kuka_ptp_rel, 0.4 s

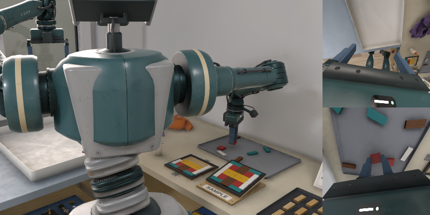R joints 84 77 -110 75 -84 66 -47, 407 -563 42, 0 0 -100, -69 73 0, 28. L joints 112 26 -90 71 -74 105 -133, 527 148 375, 0 0 -100, 0 -100 0, 110. Torso joints 394. Base. Camera -805 153 611, 91 -30 -30, -31 -95 1

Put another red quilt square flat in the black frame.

R: PTP_REL {A1 0.57, A2 8.60, A3 1.02, A4 23.27, A5 -9.12, A6 1.39, A7 23.40}
R: GRIP(24.7)
L: PTP_REL {A1 -0.02, A2 -0.03, A3 -0.01, A4 -0.07, A5 -0.01, A6 0.00, A7 -0.04}
